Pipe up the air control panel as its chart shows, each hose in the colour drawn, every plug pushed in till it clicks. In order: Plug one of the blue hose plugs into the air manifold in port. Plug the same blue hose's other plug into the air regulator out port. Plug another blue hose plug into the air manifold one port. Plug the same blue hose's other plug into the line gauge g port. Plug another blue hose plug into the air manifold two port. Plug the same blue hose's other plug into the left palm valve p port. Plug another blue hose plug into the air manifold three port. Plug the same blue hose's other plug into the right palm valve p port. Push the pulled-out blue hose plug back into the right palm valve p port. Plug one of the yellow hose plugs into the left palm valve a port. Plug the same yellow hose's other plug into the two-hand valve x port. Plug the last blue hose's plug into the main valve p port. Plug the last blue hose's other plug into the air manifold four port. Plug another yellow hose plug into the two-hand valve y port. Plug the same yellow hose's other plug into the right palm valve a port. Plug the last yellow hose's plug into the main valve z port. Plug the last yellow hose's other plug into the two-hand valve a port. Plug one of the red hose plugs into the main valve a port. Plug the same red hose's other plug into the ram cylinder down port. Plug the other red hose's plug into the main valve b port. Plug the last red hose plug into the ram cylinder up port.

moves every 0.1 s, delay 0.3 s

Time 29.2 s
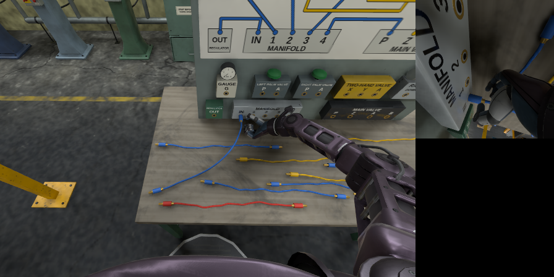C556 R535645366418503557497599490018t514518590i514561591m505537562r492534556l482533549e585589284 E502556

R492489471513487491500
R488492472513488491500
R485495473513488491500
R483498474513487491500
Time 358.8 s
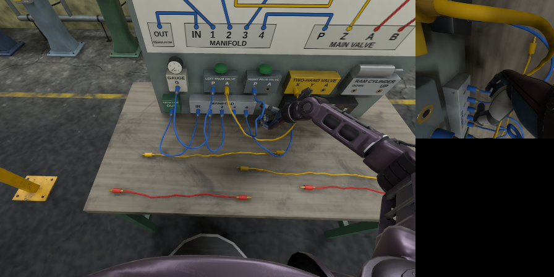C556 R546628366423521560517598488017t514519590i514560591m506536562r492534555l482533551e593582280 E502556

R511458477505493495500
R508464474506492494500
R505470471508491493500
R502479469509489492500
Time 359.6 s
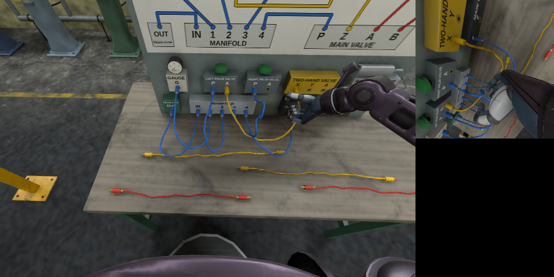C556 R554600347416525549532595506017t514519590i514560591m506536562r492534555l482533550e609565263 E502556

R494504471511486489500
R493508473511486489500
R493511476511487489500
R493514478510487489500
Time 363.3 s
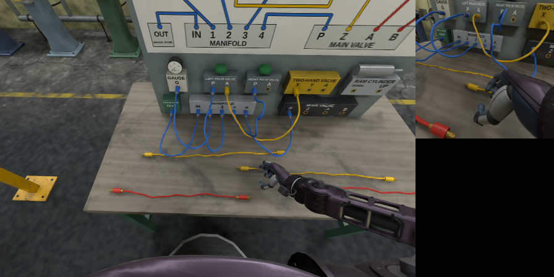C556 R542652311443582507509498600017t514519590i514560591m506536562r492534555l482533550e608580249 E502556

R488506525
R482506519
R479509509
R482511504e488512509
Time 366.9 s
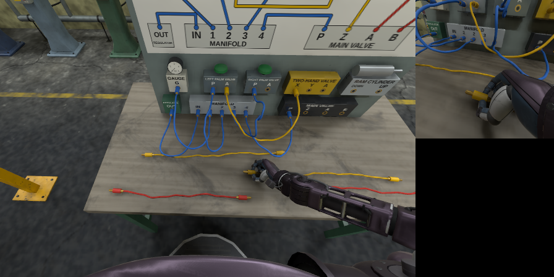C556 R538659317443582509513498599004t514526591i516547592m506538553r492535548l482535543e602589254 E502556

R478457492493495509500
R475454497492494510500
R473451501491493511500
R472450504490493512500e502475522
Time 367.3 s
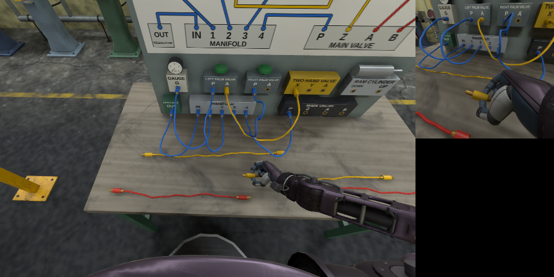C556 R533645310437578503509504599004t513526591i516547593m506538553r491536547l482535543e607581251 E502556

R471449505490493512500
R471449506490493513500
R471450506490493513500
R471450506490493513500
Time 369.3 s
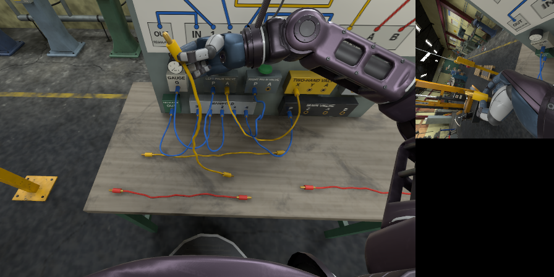C556 R483540316422487439441545567004t513526591i516547593m506538553r491536547l482535543e589556294 E502556

hold
hold
hold
hold
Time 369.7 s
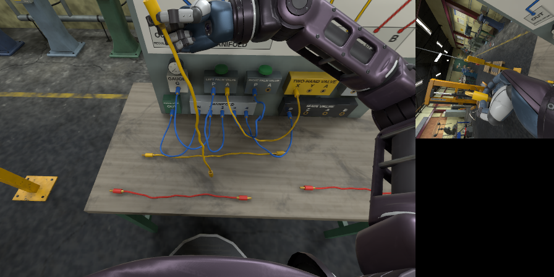C556 R479530317426476437434544561004t513526591i516547593m506538553r491536547l482535543e581557300 E502556

hold
R497500498
hold
Rt506525483
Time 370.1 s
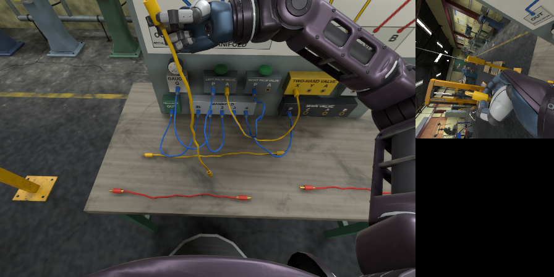C556 R479530317426476437434544561004t513526591i516547593m506538553r491536547l482535543e581557300 E502556

hold
hold
hold
R520501506495505498500
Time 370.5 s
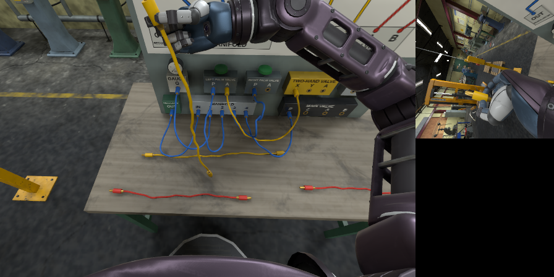C556 R478530317426476437434544561004t513526591i516547593m506538553r491536547l482535543e581557300 E502556

R542502513491511495500
R556503516488514493500
R556504516488513493500
R553508517488513493500
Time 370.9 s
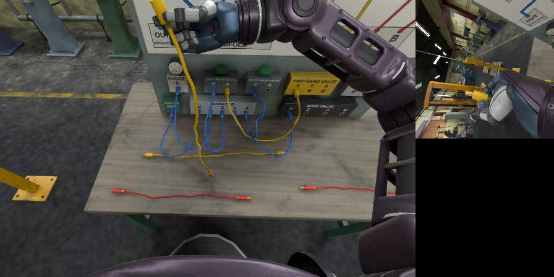C557 R483530318423474441437548562004t514526591i516547593m506538553r491536547l482535543e584557298 E502556

R551511518488513493500
R550514517488513493500
R551517516488514493500e521495468
R551520515489514493500e518496469
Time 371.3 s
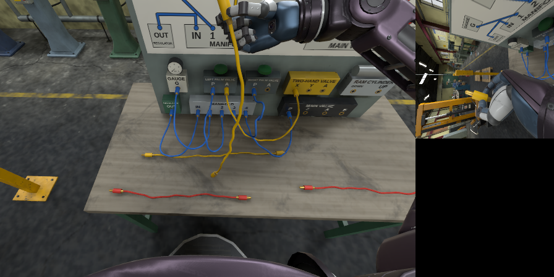C556 R505533326411474462454563563004t514526591i516547593m506538553r491536547l482535543e597554285 E502556

R550522514489513493500e516496472
R547524514488513493500
R546527513488513493500
R545529513488514493500
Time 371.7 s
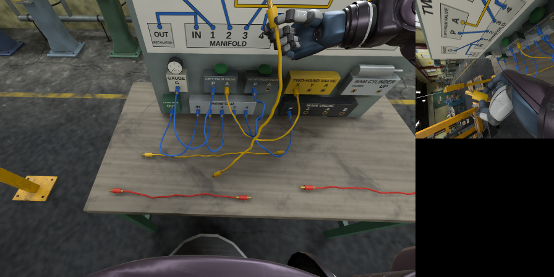C556 R526540334404478483472576558004t514526591i516547593m506538553r491536547l482535543e606552272 E502556

R544531512488514493500
R542533511489513493500
R540535511489513493500
R538537511488513493500
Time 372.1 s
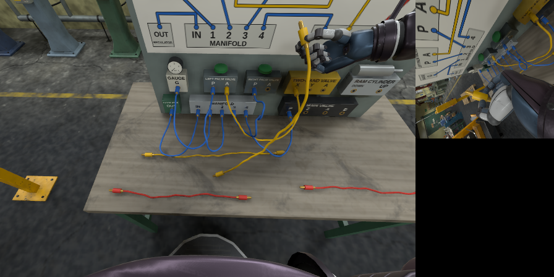C556 R545551340401486504490587548004t514526591i516547593m506538553r491536547l482535543e610552263 E502556

R535539510488513493500
R532542510488514493500
R529543510489514493500
R527546511488514493500
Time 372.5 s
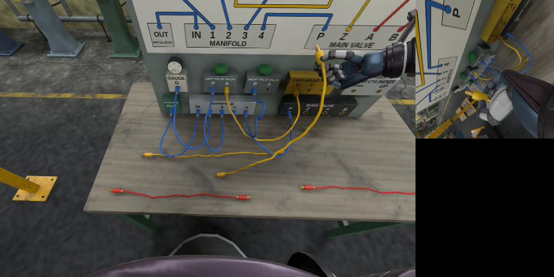C556 R561566345403497523505594534004t514526591i516547593m506538553r491536547l482535543e611553259 E502556

R525547511488513493500
R522548511488513493500e496505511
R520549512489513493500e495505513
R518547513489513493500
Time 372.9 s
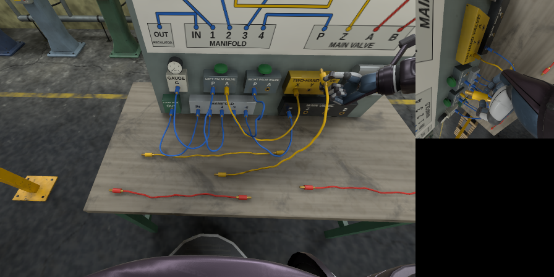C556 R574584350409510541518597516004t514526591i516547593m506538553r491536547l482535543e611555259 E502556

R517544514490513493500
R513537517491511494500
R509529521493508495500
R504520526495506496500
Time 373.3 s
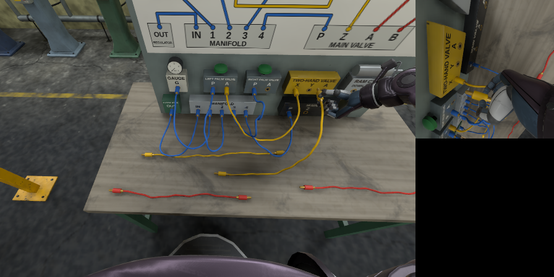C556 R583604355419525553528596497004t514526591i516547593m506538553r491536547l482535543e609558264 E502556

R501513527496505497500
R499506518
hold
R499498500
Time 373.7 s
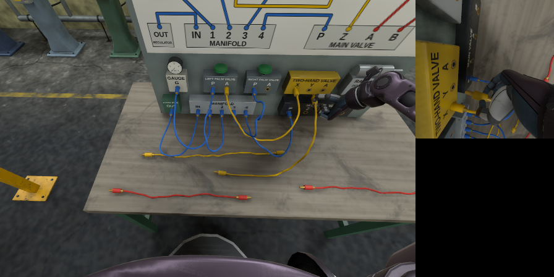C556 R587616364427535558533593485004t514526591i516547593m506538553r491536547l482535543e603562275 E502556

hold
hold
hold
hold
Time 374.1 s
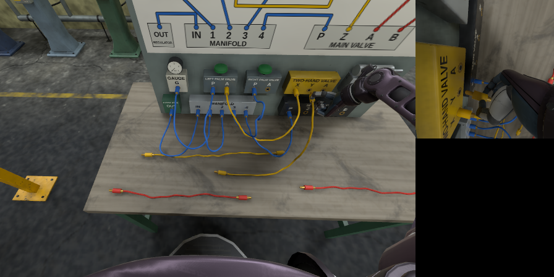C556 R587617368428536559533593483004t514526591i516547593m506538553r491536547l482535543e600563280 E502556

R500499500
hold
hold
hold
R497499501
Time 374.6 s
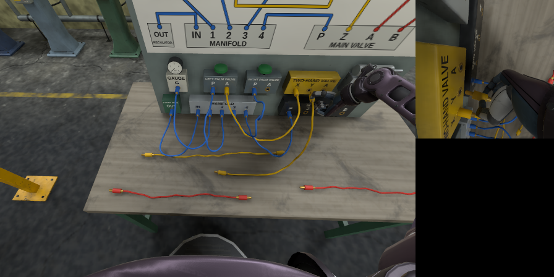C556 R587617368428536559533593483004t514526591i516547593m506538553r491536547l482535543e600563280 E502556

R495500503
R495500505
R498500506
R499499507
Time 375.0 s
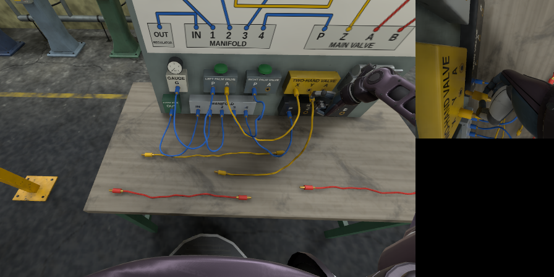C556 R587617368428536559533593483004t514526591i516547593m506538553r491536547l482535543e599563280 E502556

R499499506i506474477
R499499504
hold
hold
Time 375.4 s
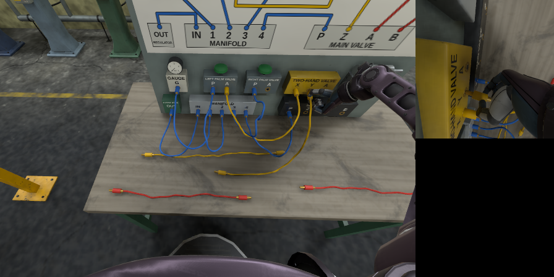C556 R586617371428537559533593483004t514526591i516547593m506538553r491536547l482535543e597564283 E502556

R501498501
R503497502
R504496502
R505497503
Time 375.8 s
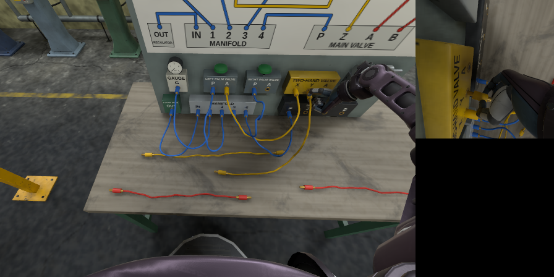C556 R586617372428537559533593483004t513526591i516547593m506538553r491536547l482535543e596564285 E502556

R504497504500501500500
R502498506499501500500
R500498508498501500500
R500498509498502500500
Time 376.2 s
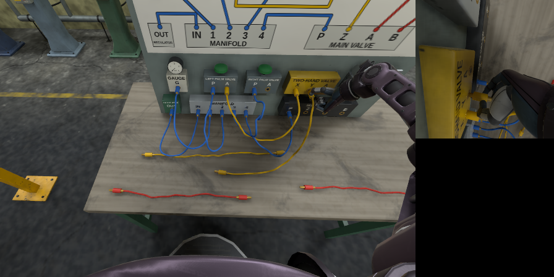C556 R588616373428537558533593483004t512526591i516547593m506538553r491536547l482535543e595564286 E502556

R500498510498502500500
R500498511497502500500
R500498512497502500500
R500498512498502500500
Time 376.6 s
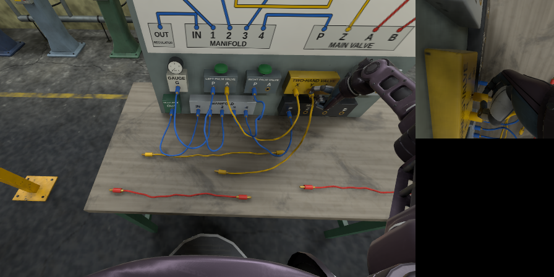C556 R589616375428538558533592480003t511526591i515547593m506538553r491536547l482535543e592564290 E502556

hold
R500498507500501500500
hold
hold
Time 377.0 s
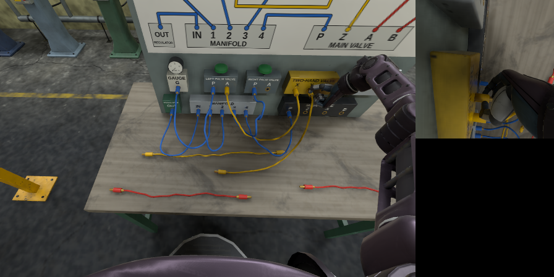C556 R589616377429541558532591475003t508527591i515547593m506538553r491536547l482535543e587565296 E502556

R501499502504499499500
R500499496506498499500
R499499494505499500500
R499498495
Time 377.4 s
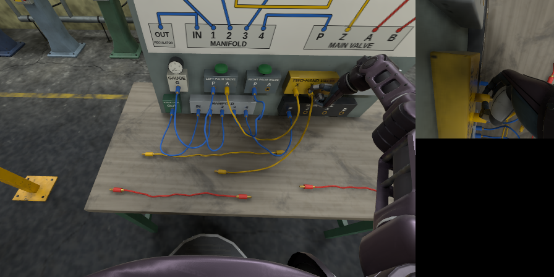C556 R589616377429541558532591475003t508527591i515547593m506538553r491536547l482535543e586565297 E502556

hold
hold
R500498497t507525483i506475479
Rt505519488i504481485m500500502r500500501l500500501
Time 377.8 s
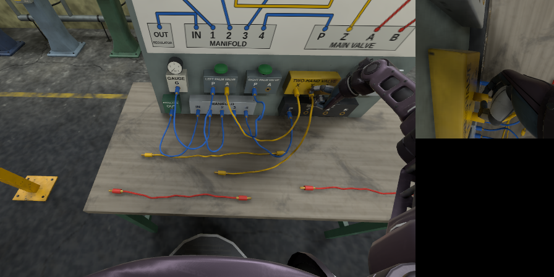C557 R588616374428538559533592481003t511526591i516547593m506538553r491536547l482535543e592564288 E502556

Rt503505496i500498495m500499506r500499503l501499504
Rt503494499i499511499r500498507l501498505
Rt503492500i499513499m499500505r500499505l500499506
Rt502491500i498512499m499500505r500500504
Rt500496500i499505500r500500503l500500502
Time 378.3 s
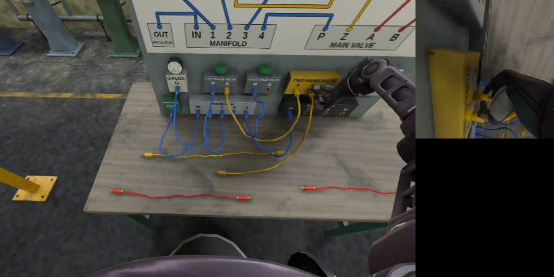C557 R588616374428538559533592481004t511526591i515548593m506537555r491535548l482534544e593564288 E502556

Rm500500502
R500498498t500501500i500499501
R509493490501499500500i500499500
R517486481502498499500
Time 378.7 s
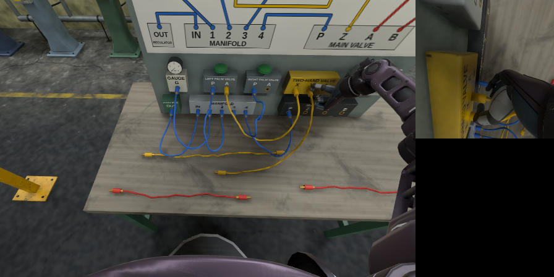C556 R588616374428538559533593481019t514518591i514562591m505536562r491534554l482533550e593564288 E502556

R516480471504494496500e527485466
R509477464507490493500e531482457
R496481462509487491500
R485486465510486490500
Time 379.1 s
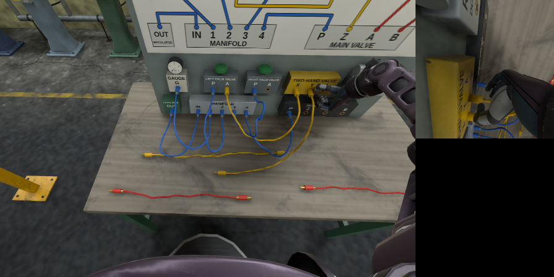C557 R592614371428537558533593482018t514518591i514561592m505537562r491534555l482533550e597563284 E502556

R476491470510485490500
R472494473510485490500
R468498475510485490500
R465499477510485490500
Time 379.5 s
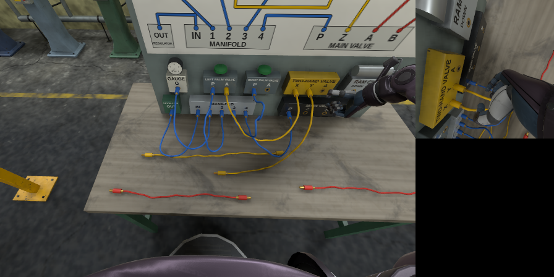C556 R592607357424540551546589499017t514518591i514561591m505537562r491534555l482533550e607558268 E502556

R463500479510485490500
R461500480510484490500
R461501480510485490500
R460502480510485490500
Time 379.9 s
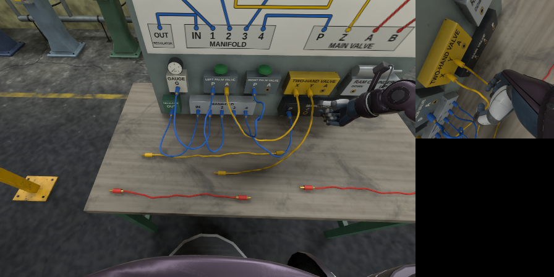C556 R580606347421545542556580521017t514518591i514561591m505537562r491534555l482533550e611556257 E502556

R462505481510485490500
R462507481510485490500
R463511481510485490500
R464513482510485490500
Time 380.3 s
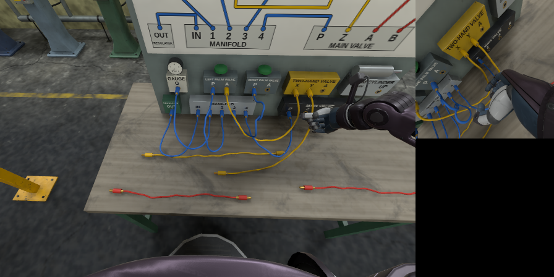C556 R565607339420551532560567543017t514518591i514561591m505537562r491534555l482533550e612556253 E502556

R466518483510485490500
R467521484510485490500
R470525485510485490500e495512513
R472528486510485490500
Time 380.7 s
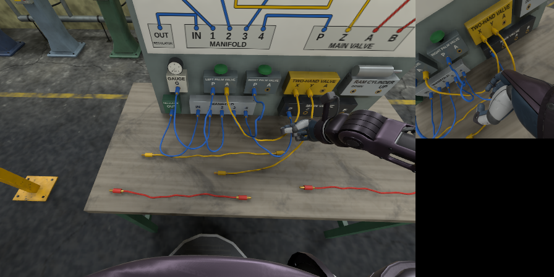C556 R551611331422559523557551564017t514518591i514561591m505537562r491534555l482533550e612558254 E502556

R474531488510485490500
R476533488510485489500
R478535489511486489500
R480536490511486490500
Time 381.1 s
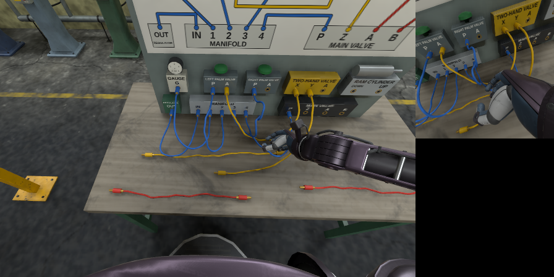C556 R539621325427566516548533581017t514518591i514561591m505537562r491534555l482533550e610563260 E502556

R481538491510486490500e487526511
R481538493510486490500e486525511
R478537496509487491500
R477533498508489492500
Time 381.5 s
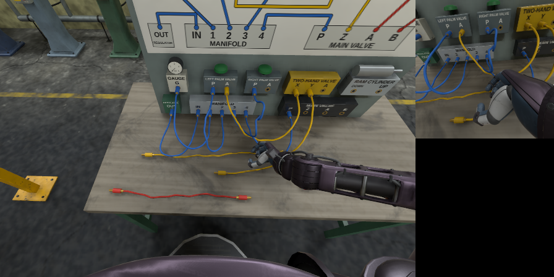C556 R530635320434574512534515593017t514518591i514561591m505537562r491534555l482533550e606573264 E502556

R483521499505493495500
R493508500
hold
hold
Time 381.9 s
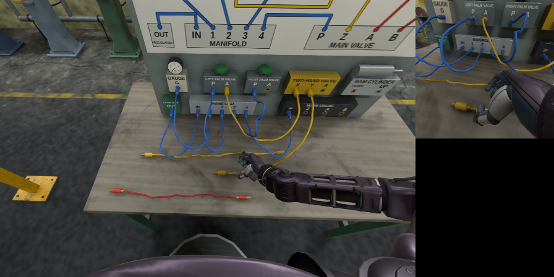C556 R522650318442581510517500599017t514518591i514561591m505537562r491534555l482533550e599584269 E502556

hold
hold
hold
R500500500
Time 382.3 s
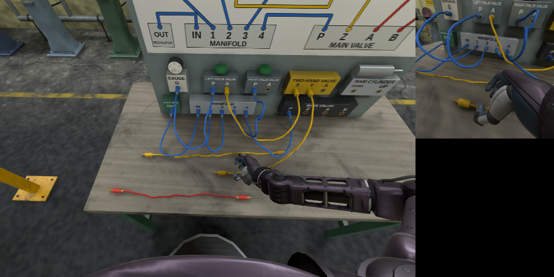C556 R521652319443582510515498599017t514518591i514561591m505537562r491534555l482533550e598586270 E502556

hold
hold
R499500500
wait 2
R488508501500498499500
R478516501500496499500
R475520501500496500500
R479518501500497500500e484514510
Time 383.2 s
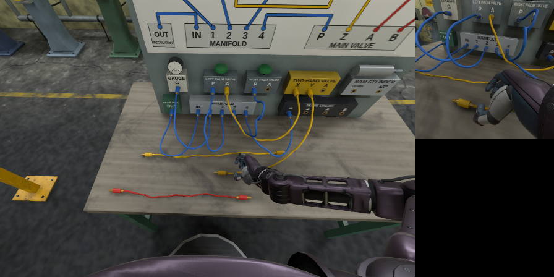C556 R521652319443582510515498599017t514518591i514561591m505537562r491534555l482533550e598586270 E502556

R486516501
R492514500
R497509500
hold
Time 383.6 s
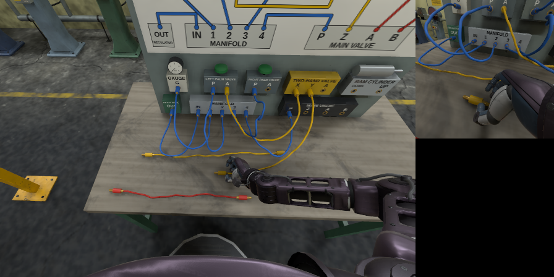C556 R513659319443582508510498599017t514518591i514561591m505537562r491534555l482533550e592592273 E502556

hold
Rt500504500i500495500
hold
Rt500504500i500495500
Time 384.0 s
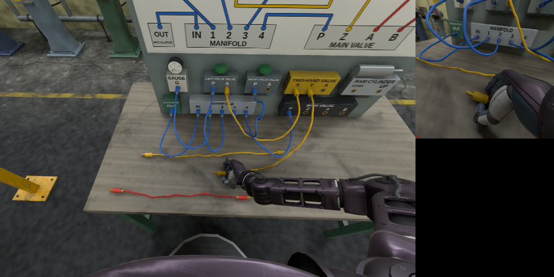C556 R511662320443582508510498600017t514518591i514561591m505537562r491534555l482533550e589594274 E502556

Ri500495500
Rt500498500i501495500
Rt500497500i501495500
Ri501495500
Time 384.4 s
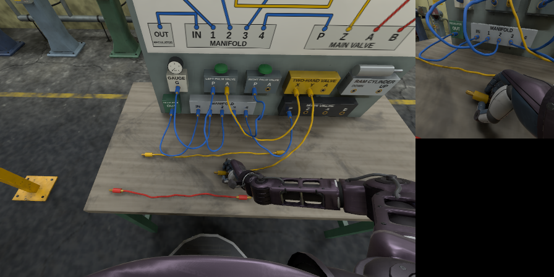C556 R511662320443582508510498600012t514522591i514556592m505537562r491534555l482533550e589594274 E502556

Ri500495500
Ri500495500
Ri501495500
Ri501495499
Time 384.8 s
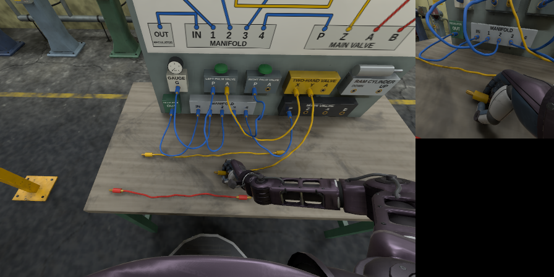C556 R511662320443582508510498600011t514520591i515550592m505537562r491534555l482533550e589594274 E502556

Rt500506498i501495497
Rt502517494i503487491m500500498r500500498l500500499
Rt503525488i505480483m500500497l500500498
Rt503526485i505478480r500500497l501500498
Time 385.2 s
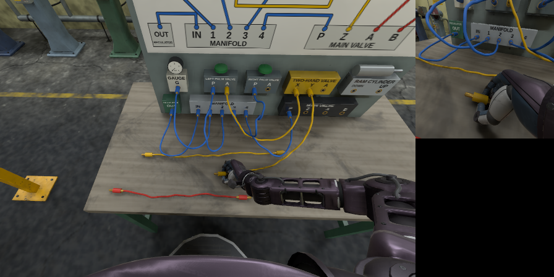C556 R511662320443582508510498599009t514519591i516545592m505537562r491534555l482533550e589594274 E502556

Ri506477480m500500497l501501498
Rt503525484r500500498l501501498
Ri506476480m500500497r500500498l500500498
Rt503525483i506475479r500500498l500500498
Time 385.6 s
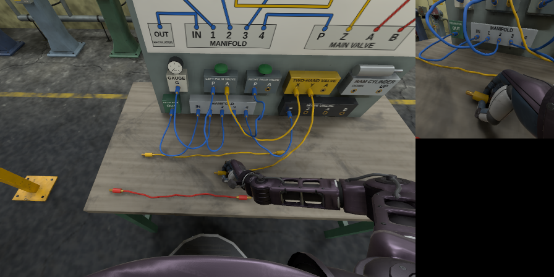C556 R511663319443582507510498600004t515524591i516545592m505537560r491534553l482533548e589594274 E502556

R499500500
R499497500t503525483i506474478m500500498r500501498l500500498
R500483499499502502500
R501468499497504504500
